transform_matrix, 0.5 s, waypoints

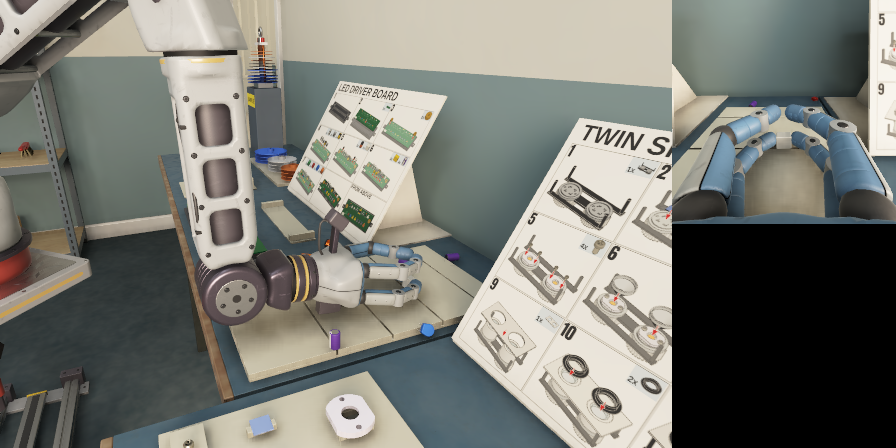R 516 -595 47, 69 -72 -13, -72 -69 2, 4, tips 18 -10 145, 18 9 144, -18 15 146, -18 -17 146. Base. Camera -45 -692 339, 87 32 -37, 35 -94 0
matrix: 0.104 -0.721 0.686 0.516 -0.081 -0.693 -0.716 -0.595 0.991 0.019 -0.131 0.047; gripper: 0.004; thumb: 0.018 -0.010 0.145; index: 0.018 0.009 0.144; middle: -0.018 0.015 0.146; ring: -0.018 -0.017 0.146
base: 0.000 0.000 0.000

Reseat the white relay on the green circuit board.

matrix: 0.105 -0.714 0.692 0.516 -0.082 -0.700 -0.710 -0.595 0.991 0.018 -0.132 0.051; gripper: 0.000; thumb: 0.018 -0.005 0.143; index: 0.018 0.002 0.141; middle: -0.018 0.001 0.141; ring: -0.018 -0.003 0.141
